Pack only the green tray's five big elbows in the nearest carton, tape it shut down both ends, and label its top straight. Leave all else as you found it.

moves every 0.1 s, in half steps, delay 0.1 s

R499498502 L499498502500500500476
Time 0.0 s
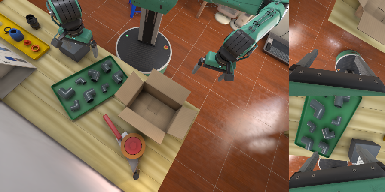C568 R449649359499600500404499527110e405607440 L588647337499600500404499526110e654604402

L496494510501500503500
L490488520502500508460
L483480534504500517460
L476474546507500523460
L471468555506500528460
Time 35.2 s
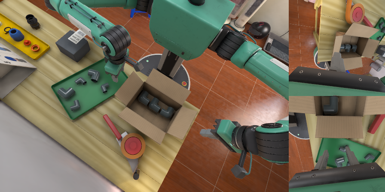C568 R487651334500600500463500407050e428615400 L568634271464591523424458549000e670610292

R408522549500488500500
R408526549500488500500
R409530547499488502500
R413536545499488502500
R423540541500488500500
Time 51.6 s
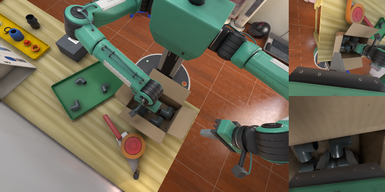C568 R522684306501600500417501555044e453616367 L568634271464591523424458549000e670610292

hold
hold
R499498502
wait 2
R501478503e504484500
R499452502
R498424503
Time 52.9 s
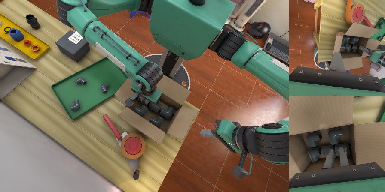C568 R518662310507600495417508555012e447606377 L568634271464591523424457549000e670609292

R441454569486500477500e422518607
R440458571486500477500 L501502503
R439464573488500478500 L500520500
R438476570487500480500 L498544499
R455504554489500484500 L499568497500502500500
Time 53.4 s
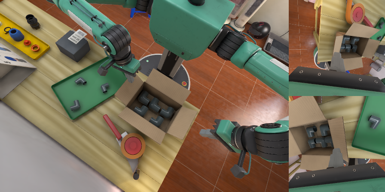C568 R502650329527595482421532552000e426611407 L568635271464591523424458549000e670611292

R474528534493500489500 L498580499e507524497
R495544511 L493574503
R512546496 L488560509
R528528485e506504468 L478544517498500499500
R537504478500500500500e512490458 L470526522
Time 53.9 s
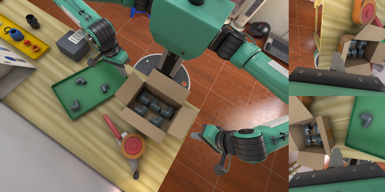C568 R496657336535591477424542550000e420620420 L566654271465590524424457549000e672616291

R540482478e516482456 L464500527
R541472476e520478453 L460478530
R542470474e521478452 L457466532
R543476472e522484450 L454468533
R545488474e523488451 L454480533
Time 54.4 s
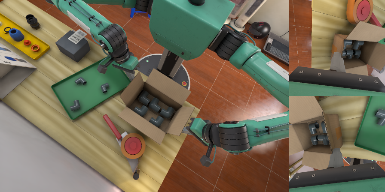C568 R507653329535591477424542550000e424615408 L556654277465591523424458550000e665613288

R546498472e523492451 L453492534
R544512475e521500454 L453506534
R540524478e519506458 L457520532
R533538481e515514465 L463536526
R526546485e512520470 L470546522
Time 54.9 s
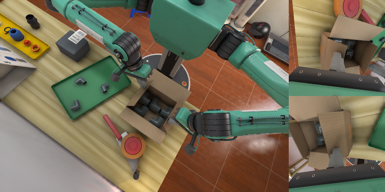C568 R518655321535591477424542550000e430613396 L544654286465591523424458550000e655609285

R517546492e505524480 L482550514
R509542496e504520486 L489544510
R504526500 L497528505
hold
hold
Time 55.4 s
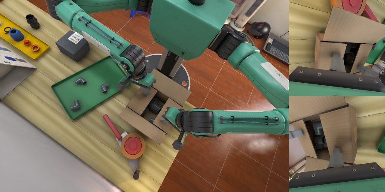C568 R523665318535591477424542550000e432617391 L539664289465591523424458550000e651612283

hold
L495494504501502494521
L489490507505502489540
L482488510502502485536
L482490510502500482536
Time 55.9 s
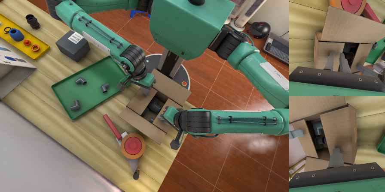C568 R523665318535591476424542550000e432617391 L538663290468592525423460550027e648610282

L480492513501502479500
L480498513499502478523
L476498516498502477500
L479502515497502475522e428472502
L477504519497504475500e424474505
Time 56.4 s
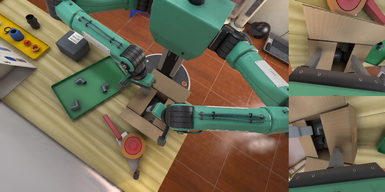C568 R523665318535591477424542550000e432617391 L532662293487596525417475551085e632604281

R501498503 L481508516495506474505e423480506
R501480503 L484510514495506474500
R505460508498500499500 L491510511495506474500
R526444523492500497500
R549438542486500496500
